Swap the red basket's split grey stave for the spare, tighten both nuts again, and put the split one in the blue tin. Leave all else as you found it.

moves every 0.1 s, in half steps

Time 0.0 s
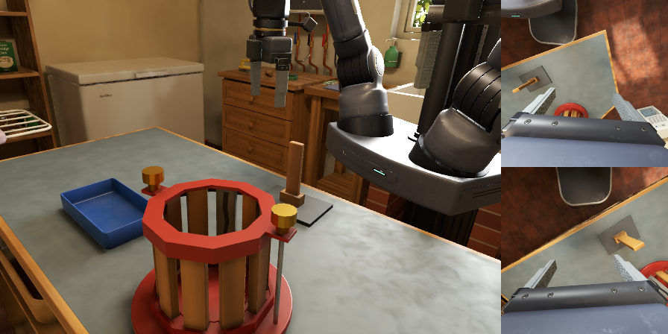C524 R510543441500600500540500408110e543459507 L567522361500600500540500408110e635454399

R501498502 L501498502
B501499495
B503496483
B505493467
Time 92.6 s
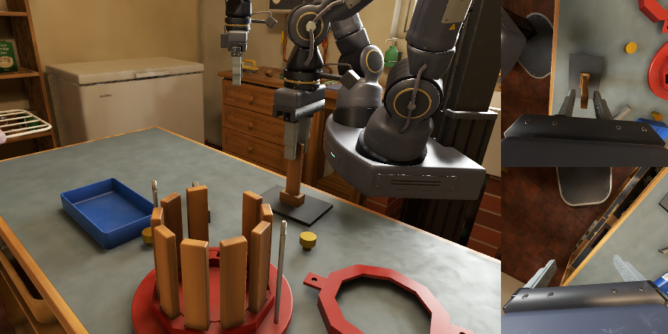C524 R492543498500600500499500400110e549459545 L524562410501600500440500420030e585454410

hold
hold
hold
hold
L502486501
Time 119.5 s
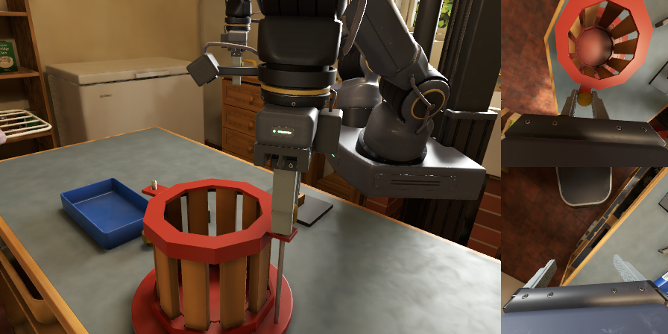C524 R492543498500600500499500400110e549459545 L511551331500600500536501593026e533478406

L503498503500610500500
L503498503500612500500
L503498503500614500500e520490490
L503498503500612500500
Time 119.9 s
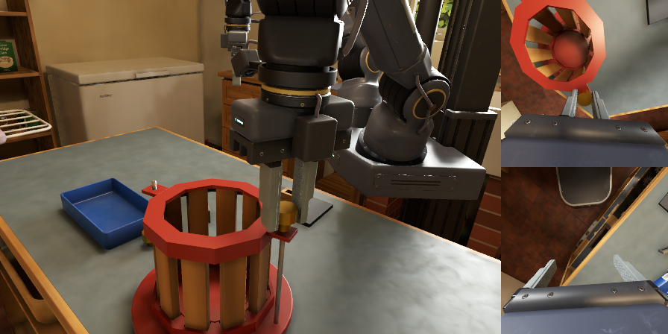C524 R492543498500600500499500400110e549459545 L511551331500600500593500537026e538475403

L503498503500612500500
L503498503498614501500
L503498503498610501500
L503498503500612500500
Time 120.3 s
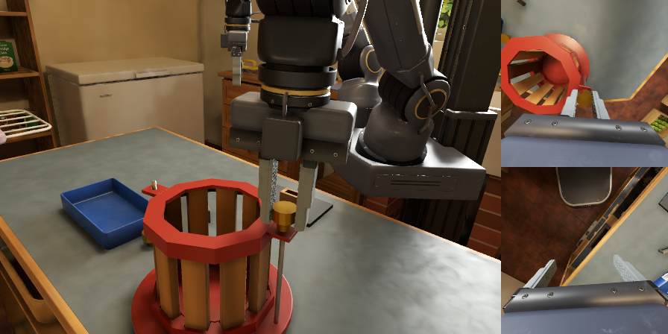C524 R492543498500600500499500400110e549459545 L511551331499600500590500456026e543472400

L503498503499612498500
L503498503499612498500e514496491
L503498503500610500500
L503498503498612501500
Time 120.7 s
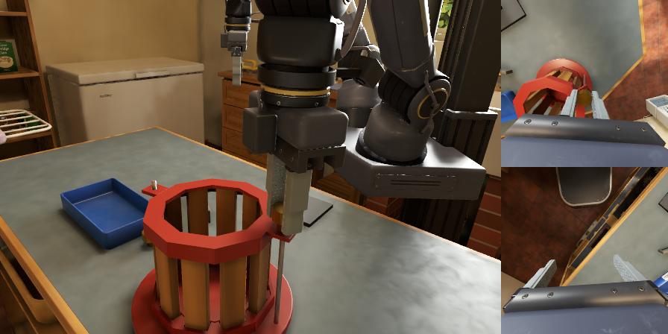C524 R492543498500600500499500400110e549459545 L511551331500600500529500404026e547471397

L503496503498612501500
L503496503498612501500
L503496503498612501500
L503496503498612501500
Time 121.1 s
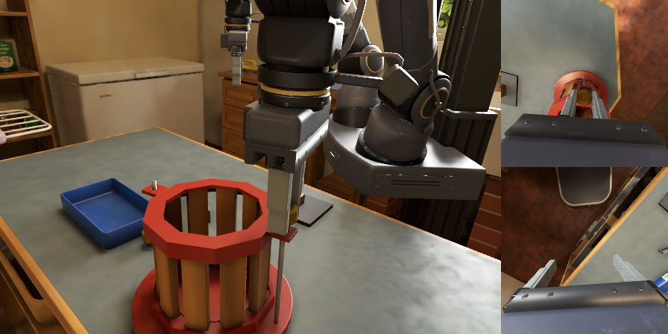C524 R492543498500600500499500400110e549459545 L511551331500600500449500414026e552470395

L503496503498612501500e510500493
L503496503498606501500
L502496501498566501500
hold
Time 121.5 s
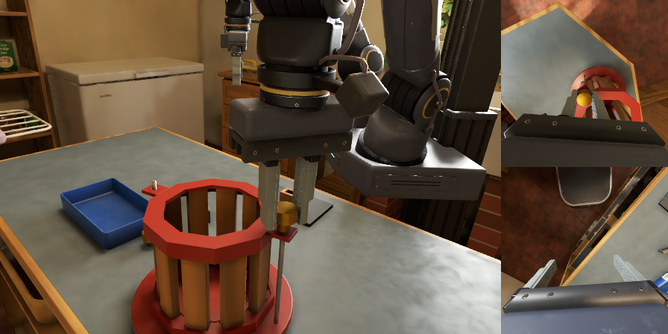C524 R492543498500600500499500400110e550459545 L511551331500600500406500467026e554470393

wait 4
L502494501
hold
hold
L503494503498494501512
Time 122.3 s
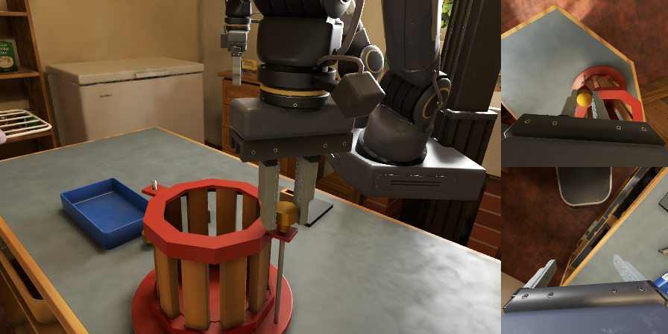C524 R492543498500600500499500400110e550459545 L511551331500600500405500468026e554470393

L503494503498482501500
L503494503500446500500
L503494503500410500500
L502496501501392502500
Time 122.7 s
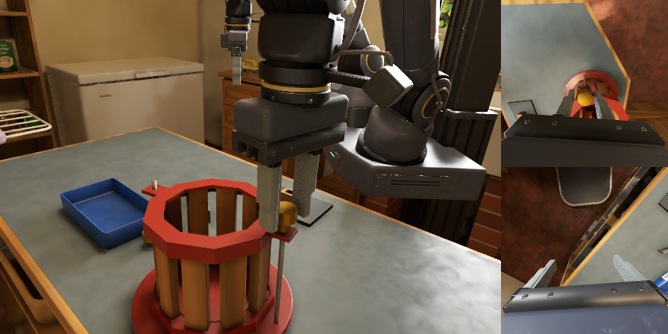C524 R492543498500600500499500400110e550459545 L511551331500600500430500428038e553470394

L502500501501388502500
L501500502500388500500
L501500504500388500500e475506514
L502498501500388500500
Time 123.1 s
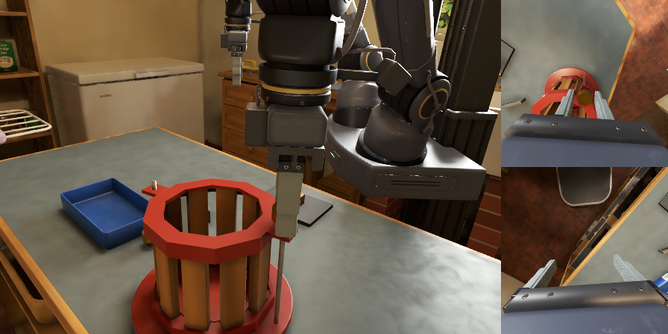C524 R492543498500600500499500400110e549459545 L511551331500600500506500400038e550470397

L502498501500386500500
L501498502500386500500
L501498504501388502500
L502498501501388502500
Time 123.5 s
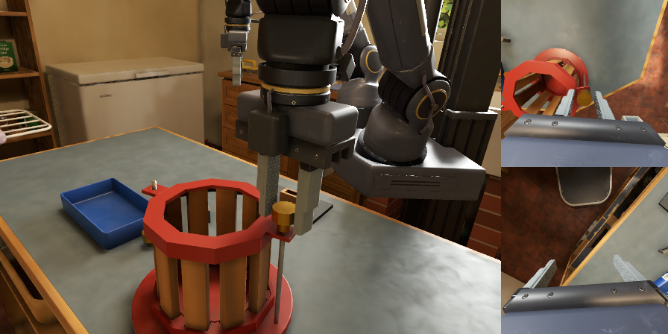C524 R492543498500600500499500400110e550459545 L511551331500600499578500438038e545472399

L502498501500388500500e471510513
L502498501500390500500
L501498504501388502500
L503498503501388502500
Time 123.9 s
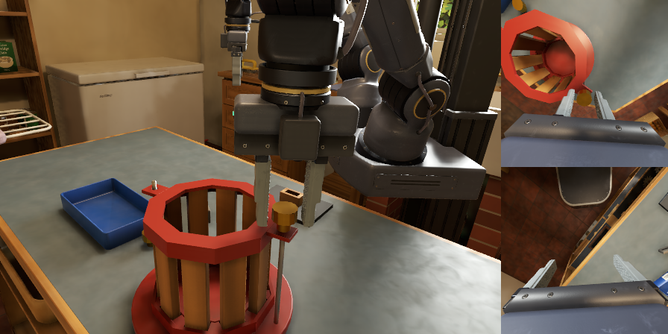C524 R492543498500600500499500400110e549459545 L511551331499600499599501515038e540473402

L502498501500388500500
L502498501500388500500e470520511
L502496501500388500500
L502496501501388502500
